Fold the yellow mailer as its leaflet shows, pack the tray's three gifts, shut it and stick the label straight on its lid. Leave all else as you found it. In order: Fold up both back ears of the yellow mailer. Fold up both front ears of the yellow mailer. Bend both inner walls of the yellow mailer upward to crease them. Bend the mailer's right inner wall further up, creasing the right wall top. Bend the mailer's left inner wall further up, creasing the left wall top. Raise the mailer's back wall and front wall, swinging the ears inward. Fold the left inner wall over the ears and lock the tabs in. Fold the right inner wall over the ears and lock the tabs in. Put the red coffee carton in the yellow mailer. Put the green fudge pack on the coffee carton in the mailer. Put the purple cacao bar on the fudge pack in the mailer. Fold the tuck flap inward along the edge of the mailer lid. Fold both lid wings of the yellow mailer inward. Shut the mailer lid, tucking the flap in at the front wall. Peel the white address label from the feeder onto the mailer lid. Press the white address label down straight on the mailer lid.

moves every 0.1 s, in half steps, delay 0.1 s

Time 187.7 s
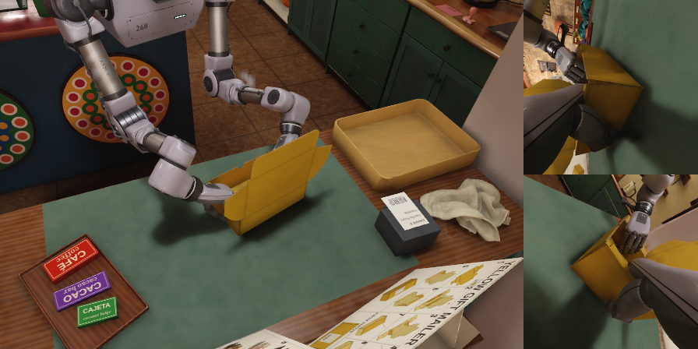C545 R484713425527593475580493559009t515545622i522568624m505569624r487571622l467572610e413685488 L531713461540577450579499561005t518463623i521443623m505443625r488443621l470442609e474687551

R500504506491500495500
R500502506
Rt505528485i499488497r500498500l500498500
hold
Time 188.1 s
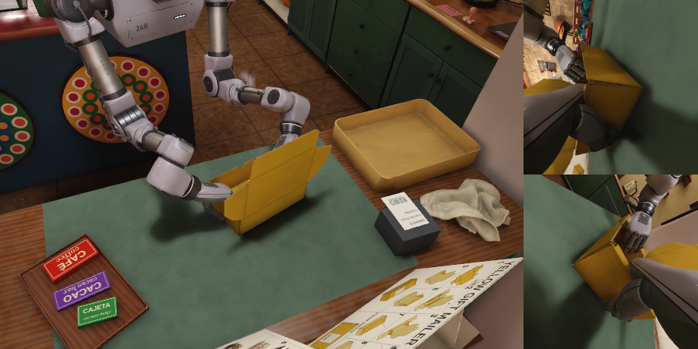C545 R483713425529591472580493559006t515546622i522566623m505567624r487569622l467570610e412685490 L531713461540577450579499561005t518463623i521444623m505443625r488443621l470442609e474687551

hold
Rt504528484i499488497m500495499r500498500l500498500
Rt502516492i500493498m500498499r500499500l500499500
R506500508t500501500i500499500m500501500r500501500l500501500
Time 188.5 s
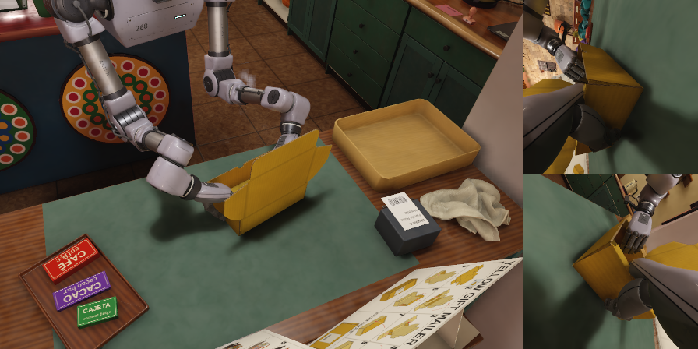C545 R483713425529591471580493559005t515546622i522565624m505566623r487568622l467568610e412685490 L531713461540577450579499561005t518464623i521444623m505443625r488443621l470442609e474687551

R506498508t500499500i500501500
Ri500502500m500502500r500502500l500502500
Rt500503498i500501500r500502500
Rm500501500r500501500
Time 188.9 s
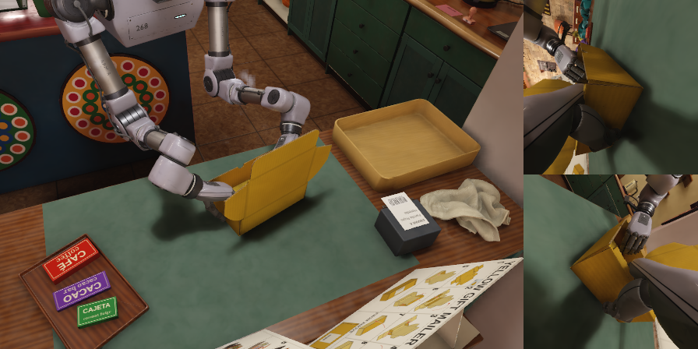C545 R484713426529591471580493559014t515540624i522568624m505569624r487570622l467570610e413685490 L531713461540577450579499561005t518463623i521444623m505443625r488443621l470442609e474687550

Rr500499500l500499500
Rt500497501i500503501m500503502
R499502501504498501500t500496501m500499502r500496500l501496500
R497502500510498507500m500497501r500495500l501494500
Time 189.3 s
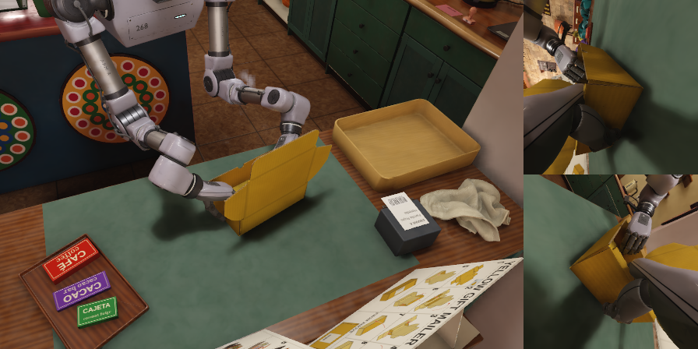C545 R485713426529592472580492560019t515537624i523571625m505571625r487569622l467569610e413685490 L531713461540577450579499561005t518463623i521444623m505443625r488443621l470442609e474687550

R497502497510500509500i500501500m500495500r500499500
R496504499507500507500t500499500m500495500l501494500
R494504500504500504500t500501500i500499500m500499500r500499500l500500499
Rt502516494i499491498m500497498r500497499
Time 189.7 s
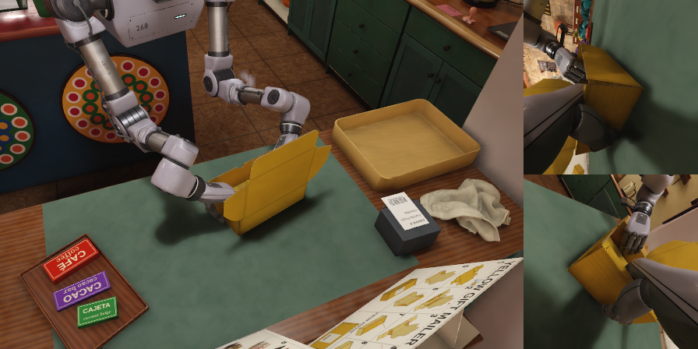C545 R485713426525594478580493560019t515535624i523572625m505566626r487567622l469563610e414684487 L531713461540577450579499561005t518463623i521443623m505443625r488443621l470442609e474687550

R494504500500500500500t504529487i499484496m500493497r500495499
R494504500499500499500t505532483i499483495m500490496r500494498l500498500
R499504504494502495500t504528485i499488496
R500502506490502491500t504527486i499489497m500492498r500495499l500497500
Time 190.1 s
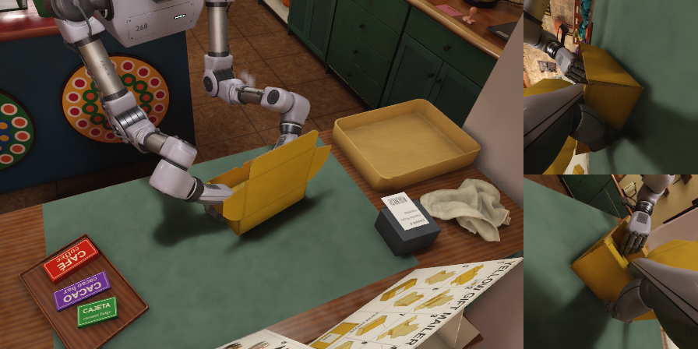C545 R484714425526594476580493560004t515543622i522562623m505563624r488564621l468564609e413684487 L531713461540577450579499561005t518463623i521444623m505443625r488443621l470442609e474687550

R499502507490502491500l500496499
Rt505527485m500493497l500496499
Rr500494498l500496499
hold
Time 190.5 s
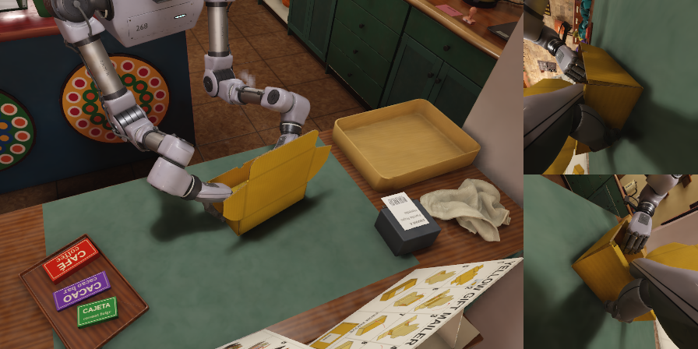C545 R484714426529592472580493560004t514543622i522561623m505562624r488563622l468564609e412685490 L531713461540577450579499561005t518463623i521443623m505443625r488443621l470442609e474687550

R500502503499500499500
R499502504488500492500t504522489i500494498m500495497l500497500
R499502507477502484500t504518492i500496499m500496498r500495498l500498500
R498504509471504479500t503515493i500498499m500497498r500496499l500497500
R499508507471504476500t502514494i500499500m500498499l500497499
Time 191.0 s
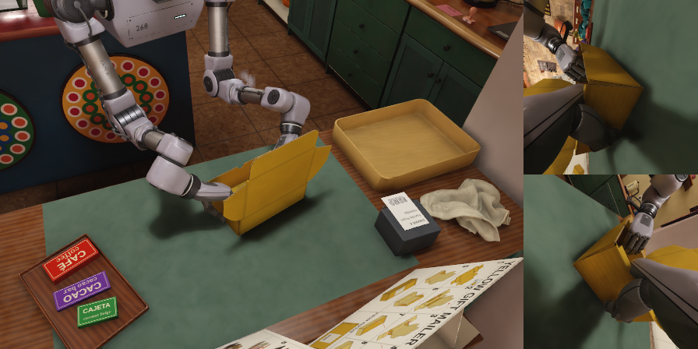C545 R484713426534587464580494560005t516542623i522562623m505562624r488563621l468564609e410687495 L531713461540577450579499561005t518463623i521443623m505443625r488443621l470442609e474687550

R497514506474502479500t501514494r500497499l500497499
R495524506475500483500t498514494i500501500m500499500r500498499l500498500
R496528507480498487500t498515494i500499500l500501500
R495530509481498491500t498514495
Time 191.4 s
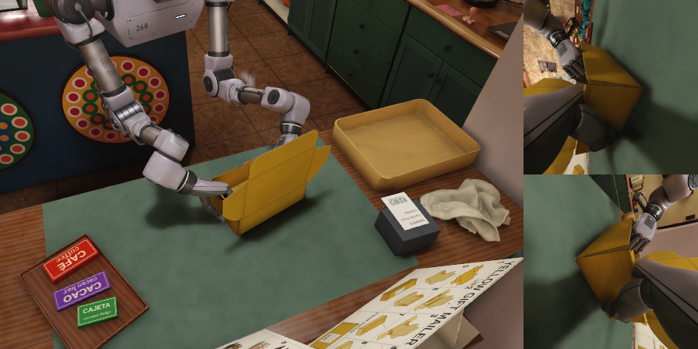C545 R485713425540578451581494558006t519541623i522562623m505562624r488562622l469563609e408688501 L531713461540577450579499561005t518463623i521443623m505443625r488443621l470442609e474687551

R495530509483496492500l500499500
R495530509483496492500t498513495i500499500l499500500
R496530510484494494500
R496530510483494495500t498512495r500498499l500499500
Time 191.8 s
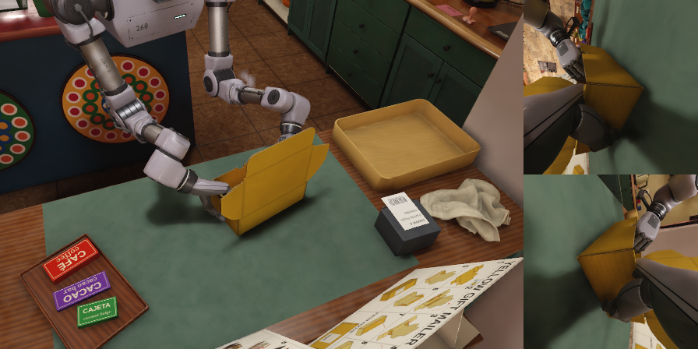C545 R484713425539577449582497558006t519542623i522562624m505563624r488563622l468564609e409688502 L531713460539577450579499561005t518463623i521443623m505443625r488443621l470442609e474687551

Rl500499500
hold
hold
R496520510491498492500t498508497m500499499r500499500 L500514506493502499500t499492497m500502499r500501500l500501500
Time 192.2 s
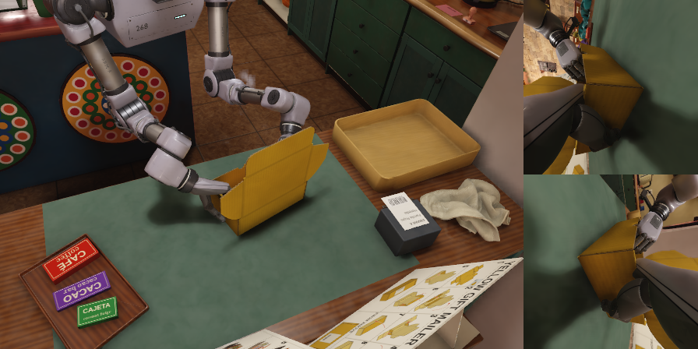C545 R484713425538577448581499559006t519542623i522562624m505563624r488563621l469563609e410687503 L531713460539577450579499561005t518463623i521443623m505443625r488443621l470442609e474687551

R493508510494498492500t500502499i500499500m500499500r500499500 L503508506490504499500t500498500i500501500m500501500l500501500
R495500509494498489500t500499500i500501500m500501500r500501500 L505500507489504501500t500501500i500499500m500499500r500499500l500499500
R496488504497498486500l500501500 L503488506487502505500
R496456502505498488500t500499500i500501500m500501500r500501500l500502500 L504460504492502512500t500501500i500499500r500499499l500498500
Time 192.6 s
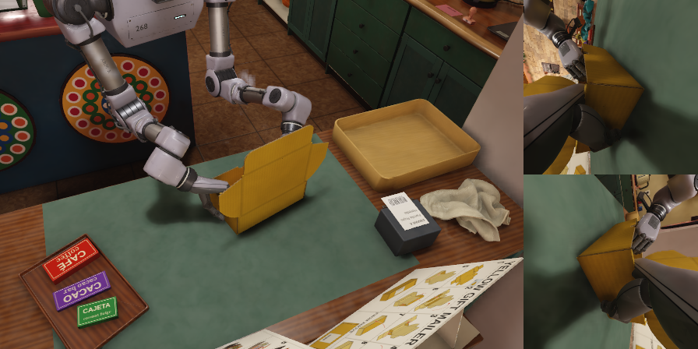C545 R484712426540577450581496558009t519540623i522563624m505564624r488564622l468564609e409688503 L531712461537576447580503560008t518465624i521442623m505441626r488441622l469441609e476688553

R496424499515496495500i500501500m500501500r500501500 L504432501501504517500t500501500i500499500m500499500
R493412493524496503500t500497500i500504500m500504500r500504500l499504500 L509418502508504521500t500503500i500497500m500496499r500497500l499497500
R485420492530494509500t498489501i501509501m500508500r499506499l499506500 L510422507515504525500t499508500i501491501m500490499r499491500l498492500
R478430494533494511500t497483501i501512501m500510500r499508499l498511500 L511432515521504527500t498512500i501487501m500486499r499491499l498491500
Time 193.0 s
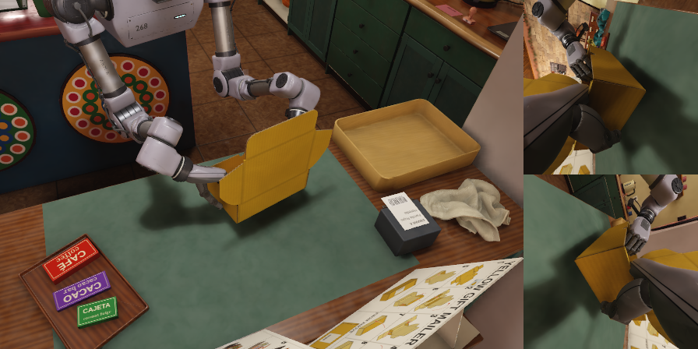C545 R482696426539584463580489559018t519535624i522568624m505569625r487569622l467570609e410686492 L531698463525583451580510559017t517469624i522437624m505436625r488436622l468435610e486686549

R474436493535494513500t497482501i501513501m500511501r499510499l498511500 L512438519521504530500t498513501i501485501m500487500r499488499l497486499
R478454488529498510500t498484500i501514500m500511500r499513499l498511499 L515448519520498529500t499513501i501486501m500490501r498484498l498488499
R478474488520502508500t499486500i501515500m500511500r499516499l499507500 L515458522517492526500t499512501i501487501m500491501r498482498l497484498
R462492471516514506500t499487500i501513499m500511500r499514500l498510499 L514472526515484522500i501491500m500494500r499490500l497488498
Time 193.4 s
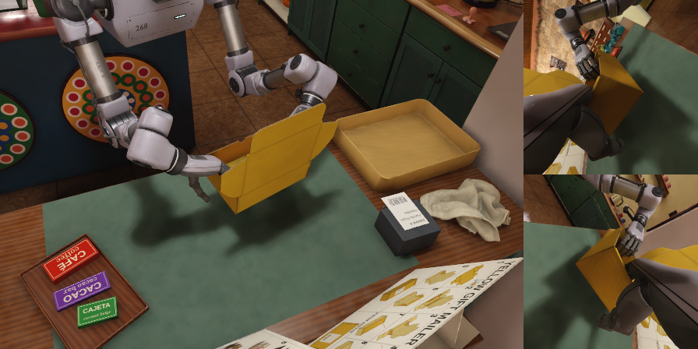C545 R478687426532593480581484557059t516514624i525592625m505584625r486585621l464586609e409683479 L533687466510593464577516562052t515485625i524416625m505421626r486416620l464415609e498682546

R445502450515528508500t499491500i501509500m500509500r499506501l499505500 L513480528512478522500r500500501
R430508434515536508500m500504500r500499501l500500501 L514484526512472522500r500505501l500502501
R424512426515540508500t500498500i499495502r501491501l502492504 L521484530511468521500i499506501r501507501l502509504
R500500500500500500500i499486504m500490499r502482502l503487507 L500500500500500500500t500503500i499508503m500504499r501509501l503513507
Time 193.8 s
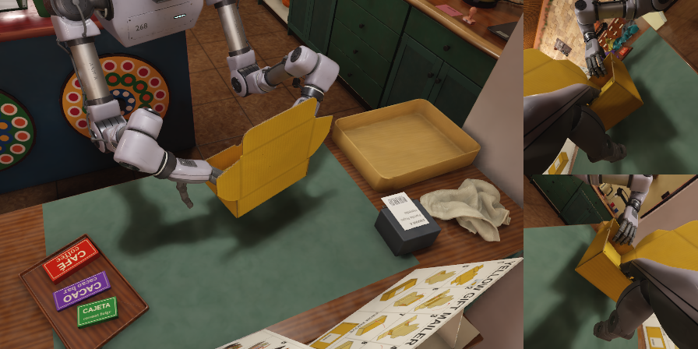C545 R470687419524596484590485541091t515505624i527615619m505608625r483614617l460605601e401683472 L530684469503597477566516574070t515489625i525401623m505408627r485402621l459392599e497681544

R513498512497492497500i498478507m500481500r503470505l503485507 L507504498494506497500i499512503m500508498l504518509
R512500508i498478506m500480500r503470503l503488505 Li499512502m500508498r501514500l504517507
Ri499491502m500493500r502481500l501494502 Li500504500m500505499r501509500
Ri499494501r502480500l501494502 Lr501514500
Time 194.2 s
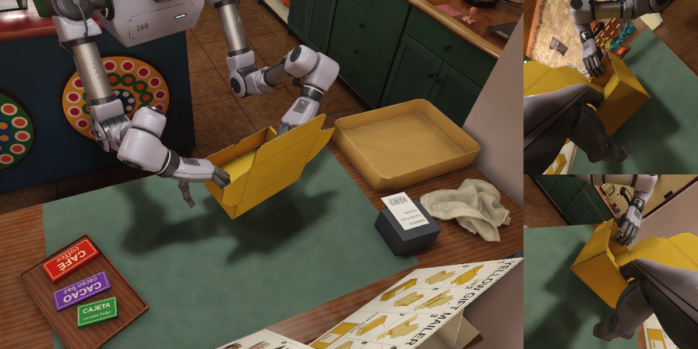C545 R473686421525595483587485547072t515505624i525593626m505592625r485596621l463590608e405683474 L530684469504597475569515571067t515492625i524411626m505409625r485406622l464413609e497681543

Rm500495500r502480500l501493502 Lm500509499r501515499
Rm500495500r502480499l502493502 Lm500510499r501516499
Ri500498500r502479499 Li500504500m500511499r502518499
Ri500499500 Lm500512499r502519499
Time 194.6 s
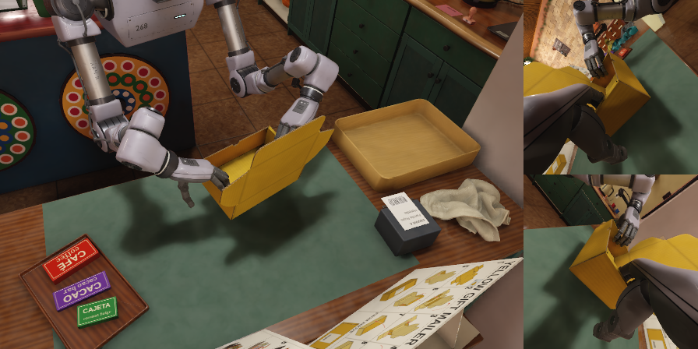C545 R473686421526595484587485547071t515505624i524591626m505591625r485594622l463587609e404683474 L529684468503597474569516571066t515492625i524411625m505409625r485407622l464414609e497681543

Rr502478498l501496501 Lm500513499r502520498
Ri500501500r502477498 Lm500513499r502521498
R491504492499506499500 L509504508499496499500i500503500m500513499r502522498
R490512493494506495500r502476498l501497501 L509514508494496495500m500513498r502523498
R488524495490506491500r502475497 L506526511488496492500m500514498r502524497
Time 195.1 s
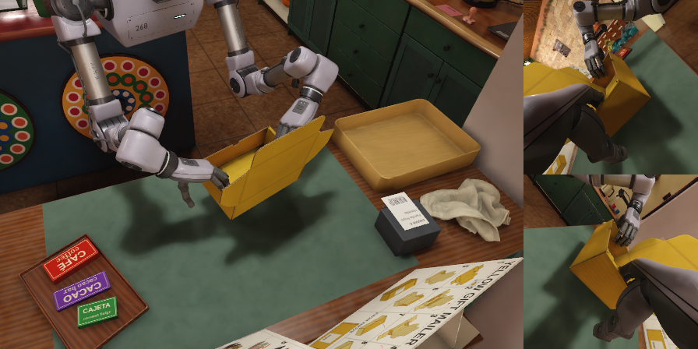C545 R473687421527595482587484547072t515505624i525592626m505591625r485594622l463588609e403683475 L529685468504596473569517570065t515492625i524413625m505411625r485408621l464414610e496682544

R487540496485506489500i500500499r502474497l501497500 L506542514485496489500r502524497
R487550496484508488500l500498500 L506554514482494487500m500514498r502525497
R488558495484508488500i500501500r502473497 L509560511482494487500
R490558493485508489500r502472496 L508560510485494489500r502526496
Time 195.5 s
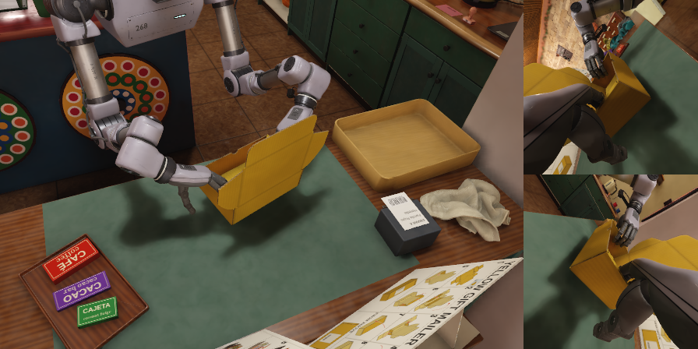C545 R473698422535589471585482549072t515505624i525593625m505591625r485594622l463588609e398687483 L529697468512591461571519568063t515492625i524414625m505413625r485410622l464414610e490686552

R491550492488506492500 L509554508490496491500m500514498
R494542489m500497500r503471496 L512544505493496493500i500499500r502526496
R492534488497506497500l501497501 L512534505i500498500r502526496
R492524488r503470496l501496501 L513524506
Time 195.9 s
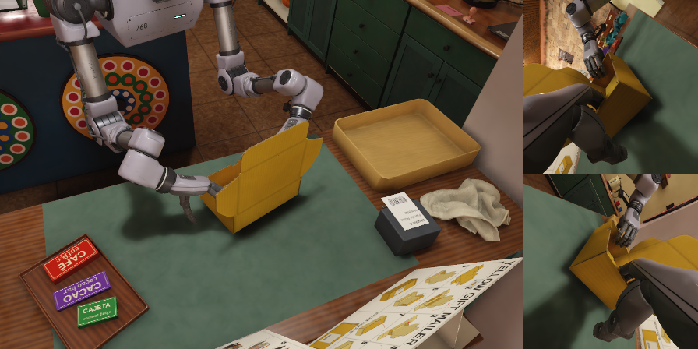C545 R474705422538587468585482550072t515505624i525594625m505591625r485593621l463588609e396688488 L529704468516589457572520567063t515492625i524413625m505415625r486412622l464414610e486688556

R491516489l501495501 L513516506i500501500r502526495
R491510489l501494502 L510510507
R494504492r503469495l501494502 L507504504i500501500
R500500494l502492502 L501502501m500511499r502526495
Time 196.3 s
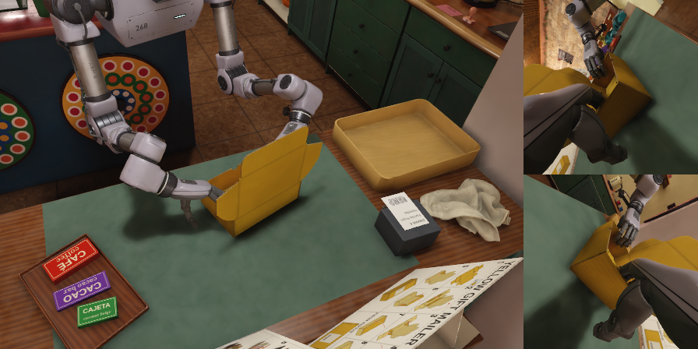C545 R474707422538587468585482550072t515505624i525593625m505590625r485591622l464585610e396689489 L529706467516589457571520567061t515492625i524414625m505417625r486414621l464414610e486688556

R506500500m500498500 L497500497
R510498504i500499500m500501500l501495501 L491500495m500508499
R510496507i500498500 L490496493m500504499r502520496
R509494505i500497500m500501500r502478495l501497500 L490494493m500500501
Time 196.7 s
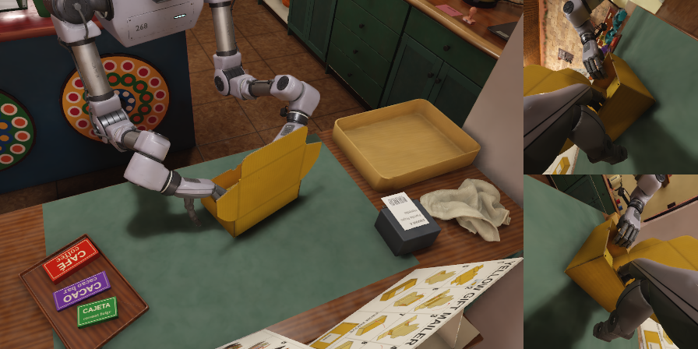C545 R477707423538587467585482549071t515505624i525592625m505589625r486582622l465579611e399689491 L527706466516589458571519568057t515492625i524414625m505424624r487425620l464414610e482688554

R504496504i500497500r502482496 Lm500493501r501513497
Ri500497500r501485496l499503500 Lm500491501r501511497
Rr501487497l499505500 Lm500492500r501508498
Rr501488497l499505499 Lr500505499
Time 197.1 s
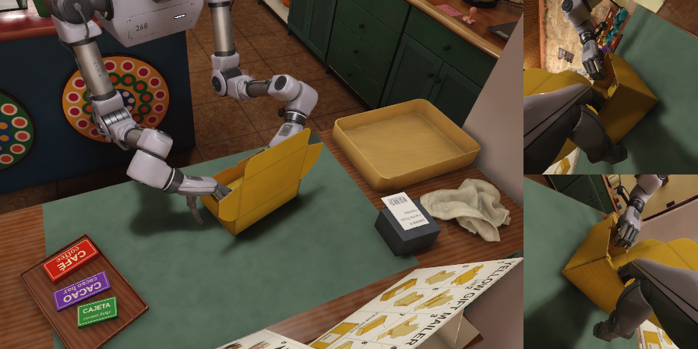C545 R477706424538587467586481548069t515505624i524589625m505589625r486579622l466577612e400689492 L526705465517589458571519568062t515492625i524414625m505416625r487430619l464414610e481688553

R499500499500502500500t500499500r501490498l498507498 Lt500501499r500502500l500499500
Rt500496500i500504500m500503500r500496499l498509497 L500500500t500505499i500496500m500496500r499491502
R501500501t500494500i501505500m500505500r500498499l496517495 L497500497t500506500i500495500m500495500r499488502l500498500
R506500503r500502500l496517494 L494500495r499488502l499497499
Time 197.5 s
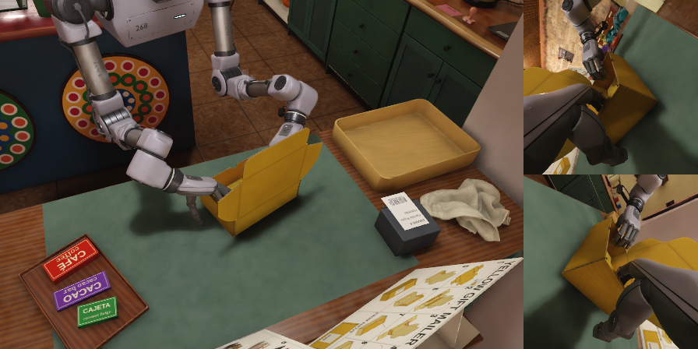C545 R477707424537586466586482548076t515502625i525592626m505592625r487576621l464584610e400689492 L526706465517589458570519568070t515496624i524411625m505411625r486421621l463412609e481688553

R507498504i500502500r499510501l498510497 L494498495r499489500l499497499
R504494504r499515501 L496494496r499492500
R503492503r499513500 L497492497
R501494501 L499492499r500498500
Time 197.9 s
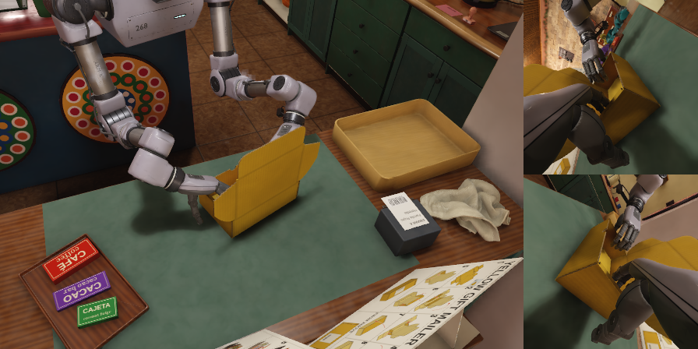C545 R478706425537586466586481548080t515499624i525594625m505594625r485591622l462594607e402688493 L525705464517589458570520569074t515498625i524409625m505409625r485410622l463411609e480687552

hold
hold
R500500500
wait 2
R501498499
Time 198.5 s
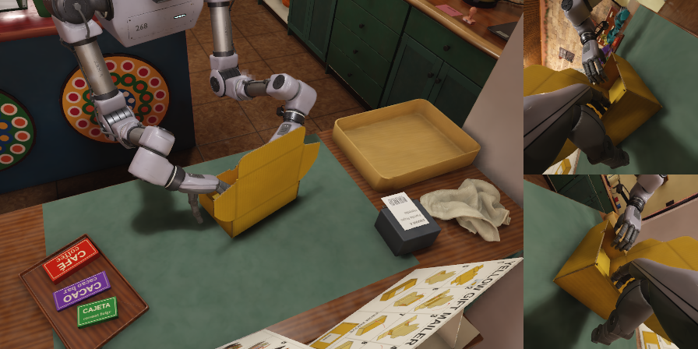C545 R479705425537586466586481548080t515499624i525594625m505594625r485594622l462594607e402688493 L525704464517589457570520569074t515498625i524409625m505409625r485409622l463411609e480687552

hold
hold
hold
R496472502500486506500t500502500i500498500m500498500r500498500l500499500 L498464496505510494500t500499500i500503500m500502500r500502500l500501500
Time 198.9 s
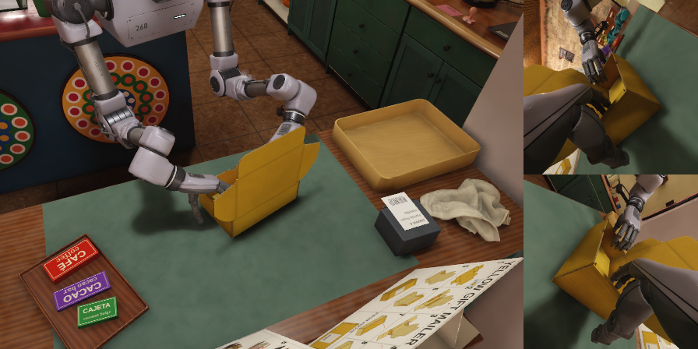C545 R479705425537586466586481548080t515499624i525594625m505594625r485594622l462594607e402688493 L525704464517589457570520569074t515498625i524409625m505409625r485409622l463411609e480687552

R492442503502472513500t500505500i500495500m500495500r500495500l501497501 L500428494509520490500t500496500i499505500m500505500r500504500l501504500
R484422496508472515500m500495500l500498501 L507408504513518504500t500492500i499505500m500505500r500504500l501504500
R476424497518480513500i500499500m500499500l501497501 L515418525517508520500t500496500i500505500m500505500r500505500l500501499
R472440498520490510500t501515500i499493500m500496500 L516442536518492525500t500497500m500504500r500505500l500498498
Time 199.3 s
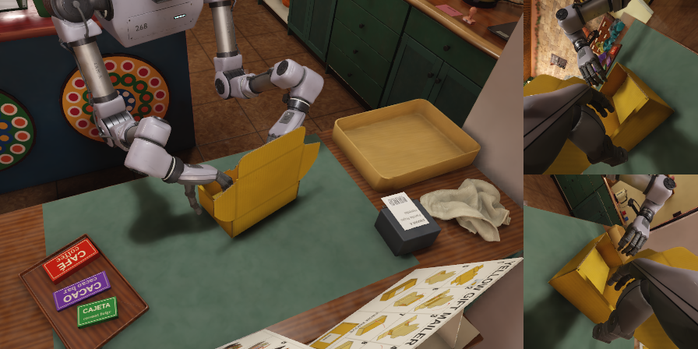C545 R475692425534591477578486561071t515503624i524590625m505590625r485589622l463591608e404685480 L526689466510593464576516562062t515492625i524415625m505415625r486414622l465419611e489684545

R471458493519498506500t500502500i500499500m500499500 L513468528515478522500t500498500m500501500l499497498
R459478479515514508500t500498500l500499501 L507482520512470519500t501485499i499507500m500503500
R445492471513528512500l500498501 L508486521512468519500t500499500i500501500m500501500l500498499
R439502466512534514500l500499500 L511486521514468518500t500502500l500500499
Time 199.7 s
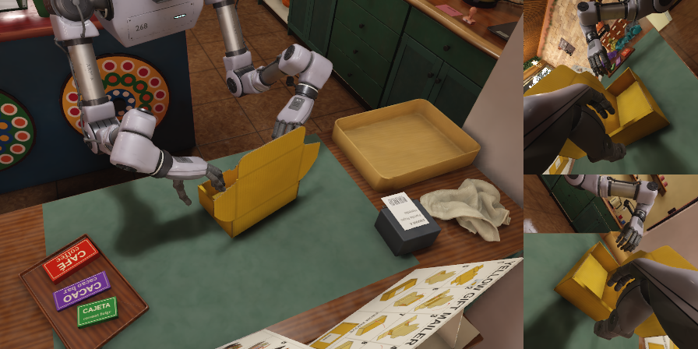C545 R467686422527595485584484552068t515506625i524588625m505589625r485589622l463589609e396683471 L527683472502597474561519577050t515484624i523420625m505418625r486417622l464416609e495683548

R439504463509536514500l500501500 L511486521514468518500i500497500l500501500
R446504461508532512500 L511484518512468516500
R451504458509532511500 L511486518512470516500
R455508451510534509500 L508492512508480510500
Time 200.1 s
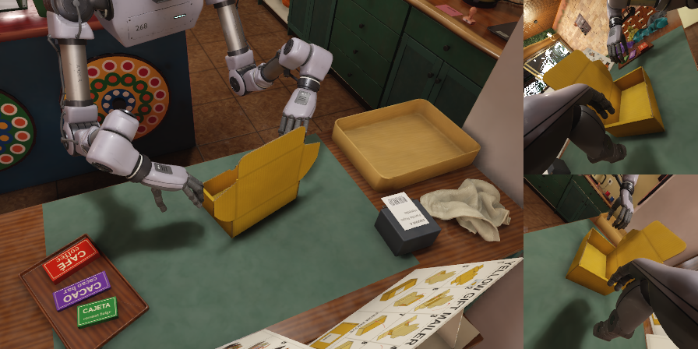C545 R455687414515598487595490529068t515505625i524589625m505589625r485589622l463589609e383681466 L529680476495598483539518590056t515489625i524418625m505417625r486417622l464417609e497684551

R459510444510534507500 L502498504
R459510438510536507500
R459510438510538507500 L500500500500500500500
R460510440510536507500
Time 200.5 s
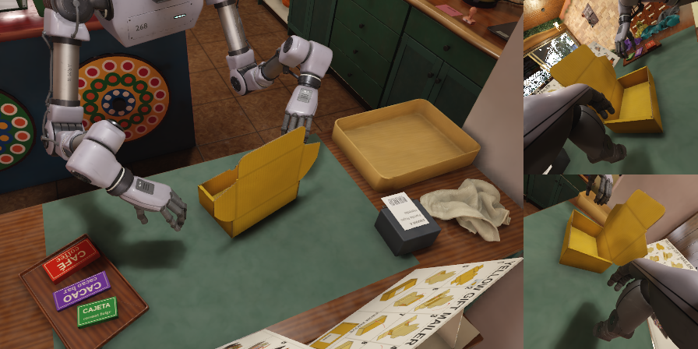C545 R446689402507599492600493503068t515505625i524589625m505589625r485589622l463589609e375677460 L530680477494598484536517592056t515489625i524418625m505417625r486417622l464417609e497684551

R458512440510538507500
R456512438509536508500
R451512441509538508500
R431512454506538505500
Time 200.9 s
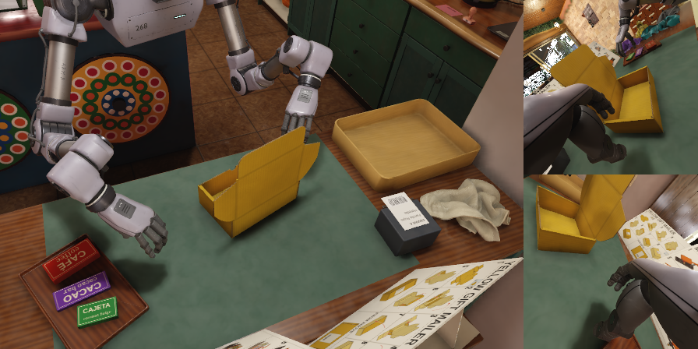C545 R437692390501600499597499477068t515505625i524589625m505589625r485589622l463589609e370673456 L530680477494598484536517592056t515489625i524418625m505417625r486417622l464417609e497684551

R408512465501538501500
R391514471500538500500
R390514473499538499500
R395514472499538499500
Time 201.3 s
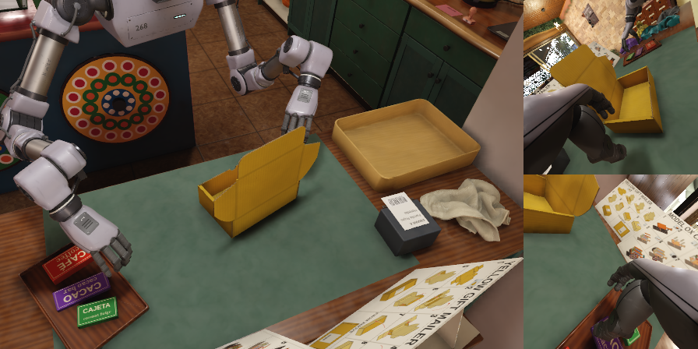C545 R416694383500600500587500451068t515505625i524589625m505589625r485589622l463589609e346663456 L530680477494598484536517592056t515489625i524418625m505417625r486417622l464417609e497684551

R395514472500538500500
R394514471500538500500
R401512472500534500500
R437508483500522500500
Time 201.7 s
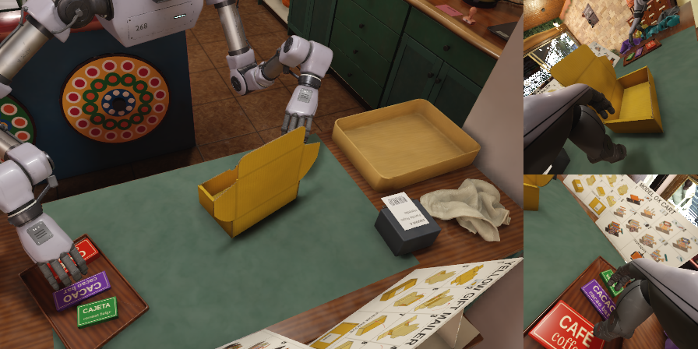C545 R394697377500600500571500430068t515505625i524589625m505589625r485589622l463589609e325642457 L530680477494598484536517592056t515489625i524418625m505417625r486417622l464417609e497684551

L500500500
R500502500
hold
B499501500
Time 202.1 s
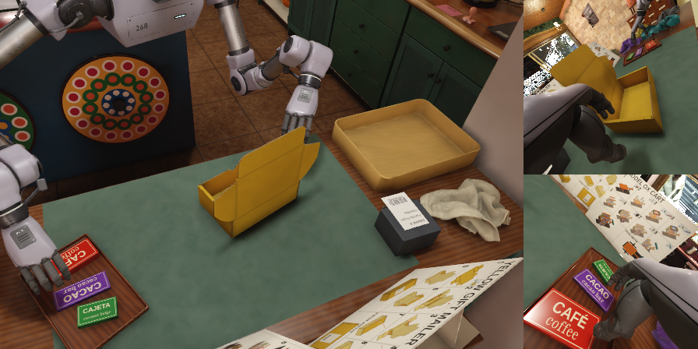C545 R391698376500600500568500427068t515505625i524589625m505589625r485589622l463589609e324638457 L530680477494598484536517592056t515489625i524418625m505417625r486417622l464417609e497684551

B493507500
B484517500
B476526500
B475527500
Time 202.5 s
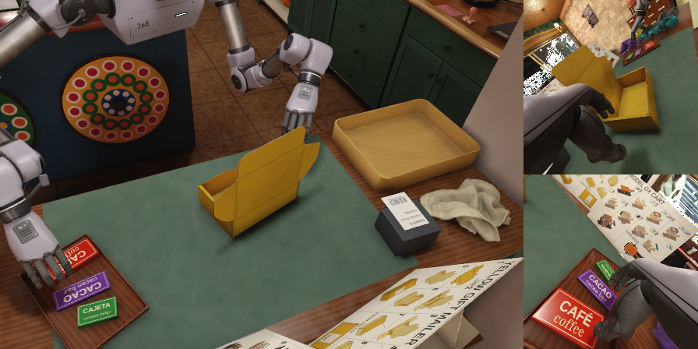C545 R393697384500600500568500427068t515505625i524589625m505589625r485589622l463589609e325638465 L531680485494598484536517592057t515489625i524418625m505417625r486417622l464417609e498684559

B484518500
hold
hold
hold
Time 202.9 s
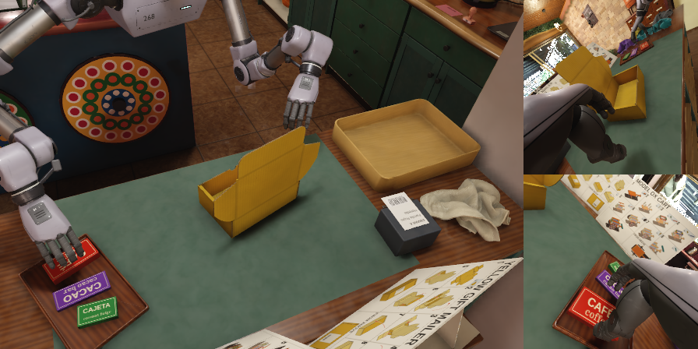C545 R394697390500600500568500427068t515505625i524589625m505589625r485589622l463589609e326638471 L532680491494598484536517592057t515489625i524418625m505417625r486417622l464417609e500684565

hold
hold
hold
hold
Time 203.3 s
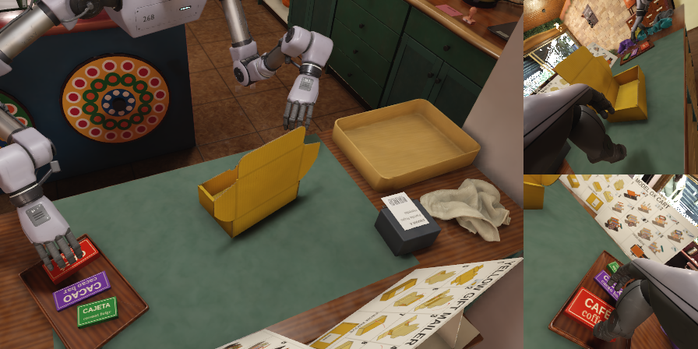C545 R394698390500600500568500427068t515505625i524589625m505589625r485589622l463589609e326638471 L532680491494598484536517592057t515489625i524418625m505417625r486417622l464417609e499684565

hold
R497528497500498500500
R495556493
R498566496500498500500
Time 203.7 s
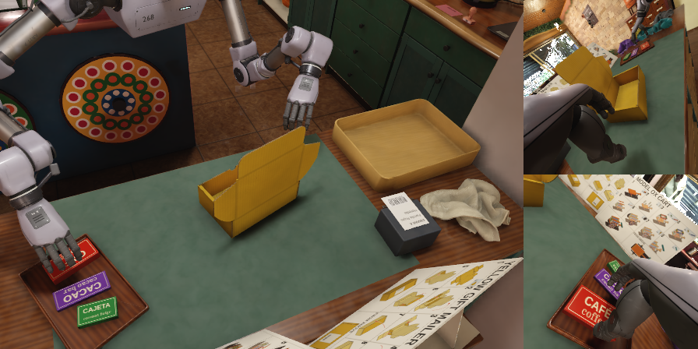C545 R393703389500600500569500428068t515505625i524589625m505589625r485589622l463589609e329646473 L532680491494598484536517592057t515489625i524418625m505417625r486417622l464417609e499684565

R501556499
R500544500
R500532500
R500520500
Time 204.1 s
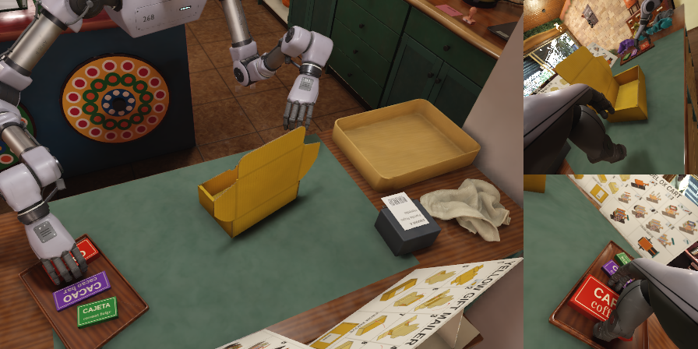C545 R393713389500600500570500428068t515505625i524589625m505588625r485589622l463589609e335656476 L532680491494599484536517592057t515489625i524418625m505417625r486417622l464417609e499684565

R500512500
hold
hold
R497504503t500501500i500499500m500499501r500498500l500499500
R497500503t500504500i500495500m500495501r500495500l501496500
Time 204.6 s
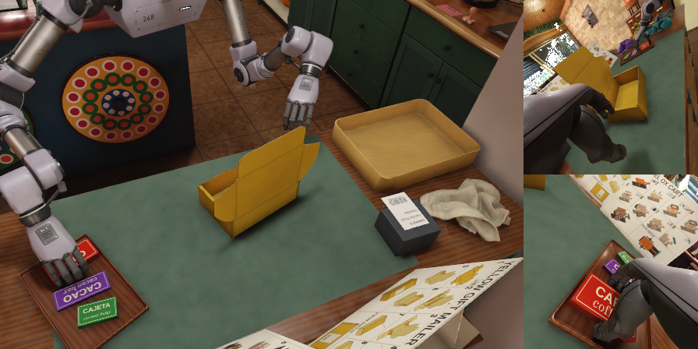C545 R393713389500600500570500428068t515505625i524589625m505587625r485589622l463588609e335656476 L532680491494598484536517592057t515489625i524418625m505417625r486417622l464417609e499684565

R497498503t500504500m500495500l501496500
R497500503t500504500i500495500m500495500r500495500l500499499
Rt500504500i500495500m500495500r500495500l500502498
Rt500504500i500495500m500495500r500495500
